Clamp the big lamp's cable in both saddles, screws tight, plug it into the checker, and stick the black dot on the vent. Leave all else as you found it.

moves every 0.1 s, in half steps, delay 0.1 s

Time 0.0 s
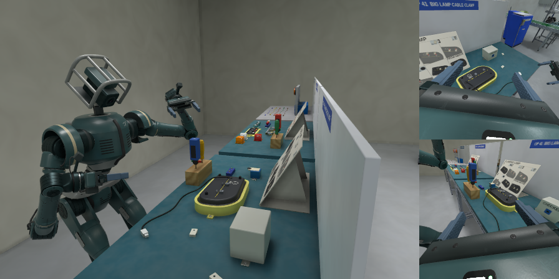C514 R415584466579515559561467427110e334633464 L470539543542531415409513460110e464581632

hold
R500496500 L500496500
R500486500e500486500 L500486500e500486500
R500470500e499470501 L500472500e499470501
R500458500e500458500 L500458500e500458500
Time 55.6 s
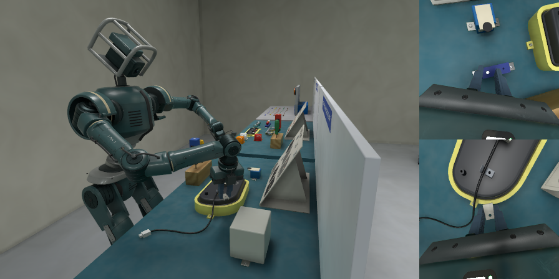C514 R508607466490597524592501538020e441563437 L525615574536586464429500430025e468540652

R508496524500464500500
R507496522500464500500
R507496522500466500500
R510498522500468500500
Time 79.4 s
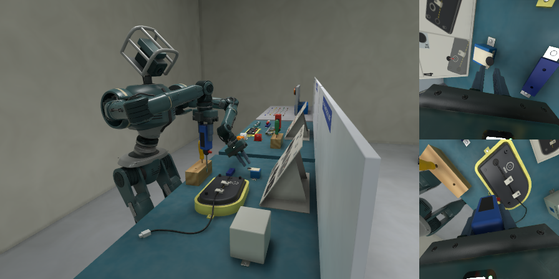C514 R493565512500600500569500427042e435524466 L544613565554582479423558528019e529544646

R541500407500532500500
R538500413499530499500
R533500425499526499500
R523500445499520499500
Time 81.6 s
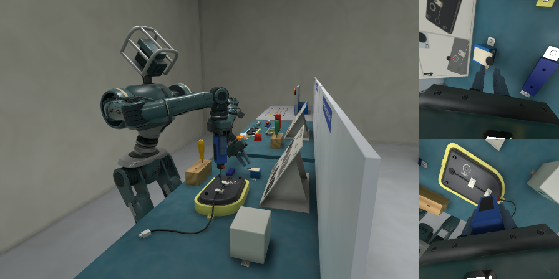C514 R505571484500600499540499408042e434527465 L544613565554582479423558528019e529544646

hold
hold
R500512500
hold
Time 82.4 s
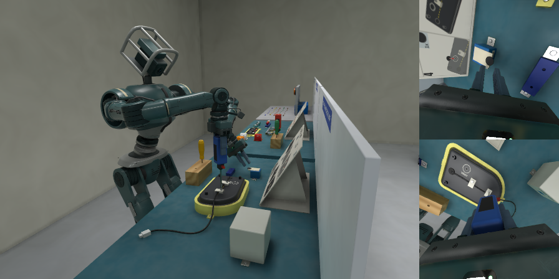C514 R505571484500600499540499408042e434527465 L544613565554582479423558528019e529544646

R500514500
hold
hold
hold
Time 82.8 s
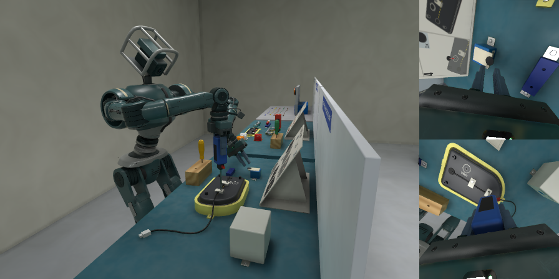C514 R505571484500600499540499408042e434527465 L544613565554582479423558528019e529544646

hold
hold
hold
hold
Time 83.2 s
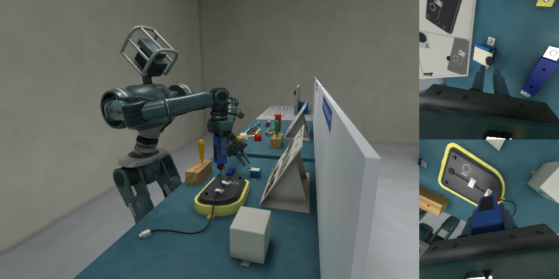C514 R505571484500600499540499408042e434527465 L544613565554582479423558528019e529544646

hold
hold
hold
R500512500
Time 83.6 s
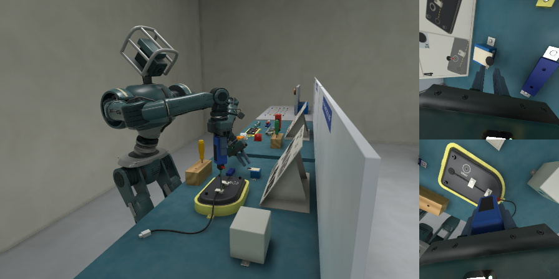C514 R505571484500600499540499408042e434527465 L544613565554582479423558528019e529544646

hold
hold
R500512500
hold
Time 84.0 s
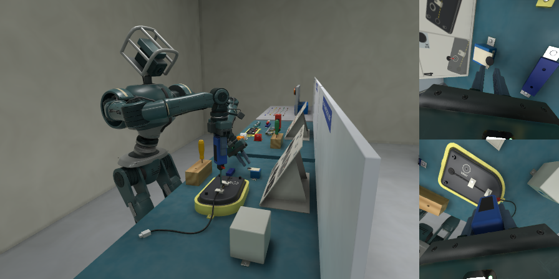C514 R505571484500600499540499408042e434527465 L544613565554582479423558528019e529544646

R500512500
hold
hold
R500512500
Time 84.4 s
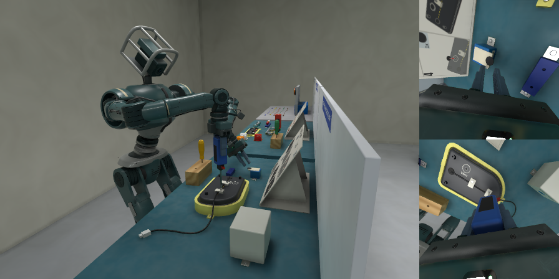C514 R505572484500600499540499408042e434528465 L544613565554582479423558528019e529544646

hold
hold
hold
hold
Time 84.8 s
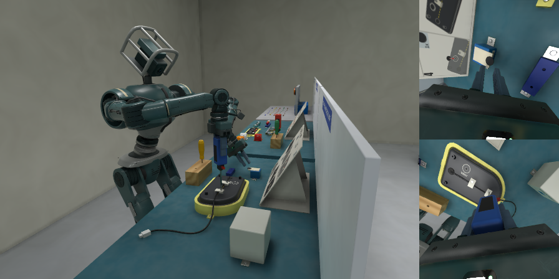C514 R505572484500600499540499408042e434528465 L544613565554582479423558528019e529544646

hold
hold
hold
hold
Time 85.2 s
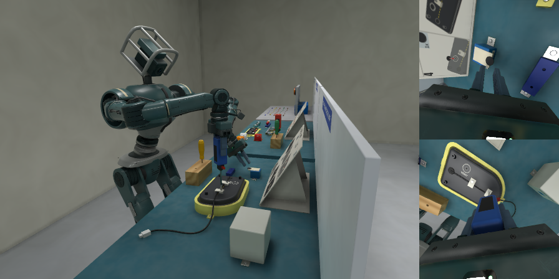C514 R506572484500600499541499409042e434528465 L544613565554582479423558528019e529544646

hold
hold
hold
R500510500501500499500
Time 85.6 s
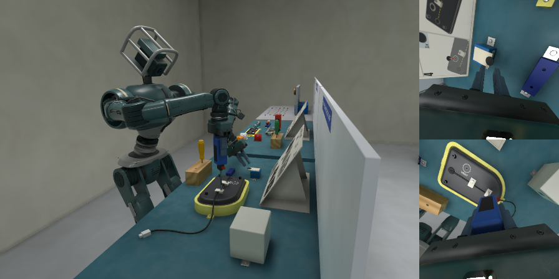C514 R505572484500600499542500409042e434528465 L544613565554582479423558528019e529544646

R500508500501496499500
R500504500500492500500
R500500500500490500500
R500492500500492500500
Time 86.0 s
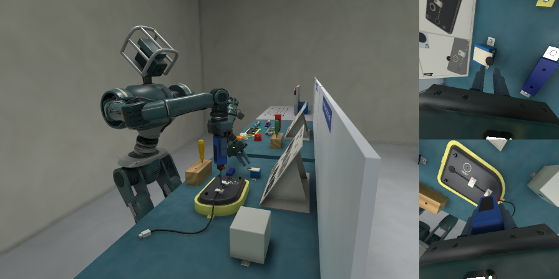C514 R505572484500600499545499411042e434528465 L544613565554582479423558528019e529544646

R500482500501494499500
R500476500
R500478500500500500500
R500486500
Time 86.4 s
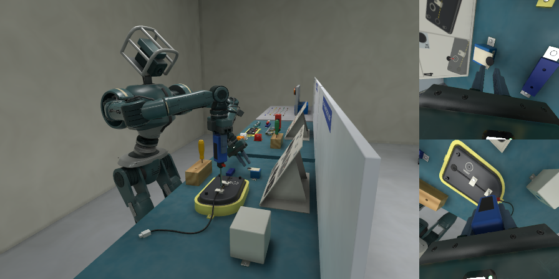C514 R505568484500600500548500412042e434526465 L544613565554582479423558528019e529544646

hold
hold
R505498513500502500500
R510498528500504500500
R518500546500506500500
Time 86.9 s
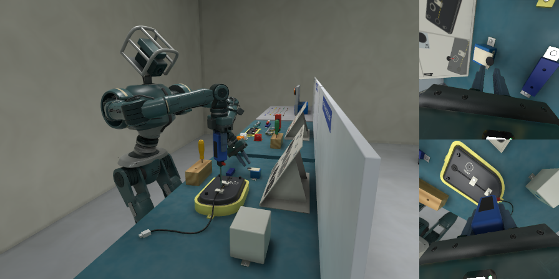C514 R506568485500600500547500412042e435526465 L544613565554582479423558528019e529544646

R521502557500508500500
R524502563500508500500
R523502558500508500500
R515504540
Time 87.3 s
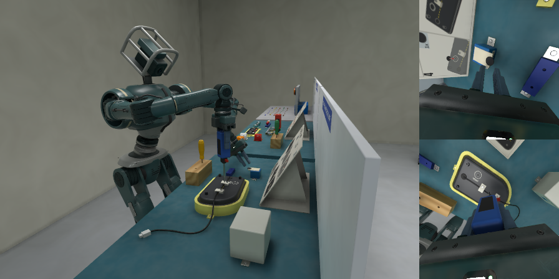C514 R511568498500600500542500409042e443526471 L544613565554582479423558528019e529544646

R507508522
R502512507500502500500
R500512503
R500510500
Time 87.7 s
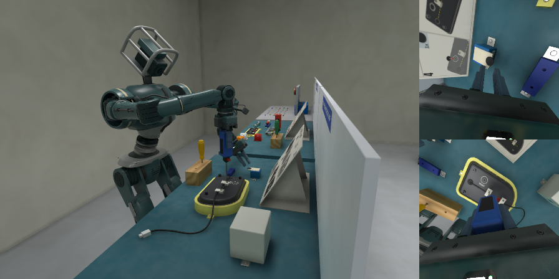C514 R512570502500600500540500409042e444527473 L544613565554582479423558528019e529544646

R499510501
R500512500
hold
hold
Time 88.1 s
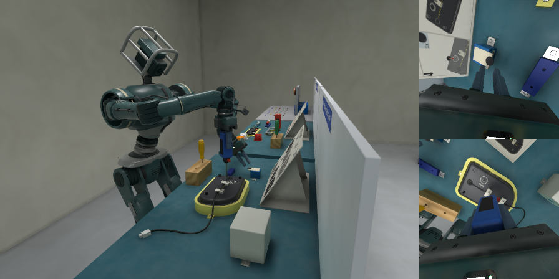C514 R512571502500600499540499408042e444527473 L544613565554582479423558528019e529544646

R500514500
hold
hold
hold
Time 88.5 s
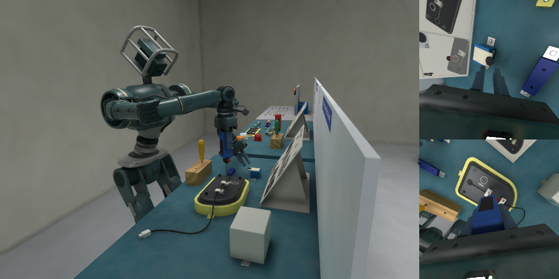C514 R512571502500600499540499408042e444527473 L544613565554582479423558528019e529544646

hold
hold
hold
R500514500
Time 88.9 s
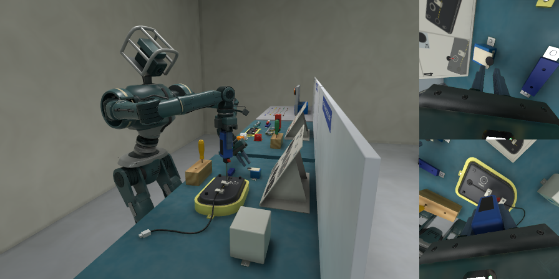C514 R512571502500600499540499408042e444527473 L544613565554582479423558528019e529544646

hold
hold
hold
hold
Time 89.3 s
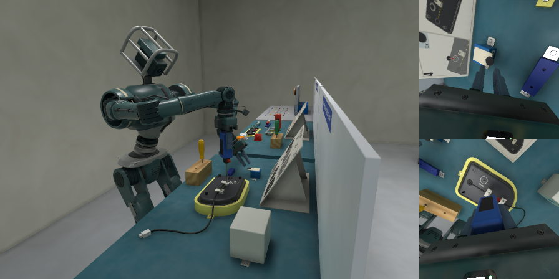C514 R512571502500600499540499408042e444527473 L544613565554582479423558528019e529544646

hold
hold
hold
hold
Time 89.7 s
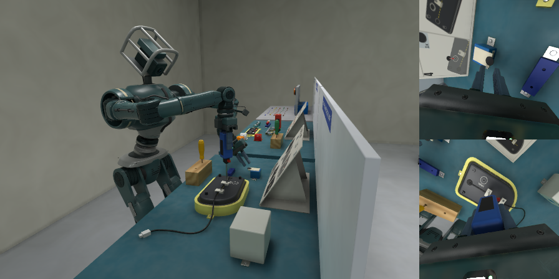C514 R512571502500600499540499408042e444527473 L544613565554582479423558528019e529544646

hold
R500512500
hold
hold
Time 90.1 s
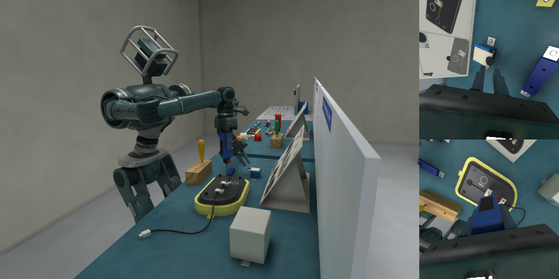C514 R512571502500600499540499408042e444527473 L544613565554582479423558528019e529544646

R500512500
hold
hold
R500512500
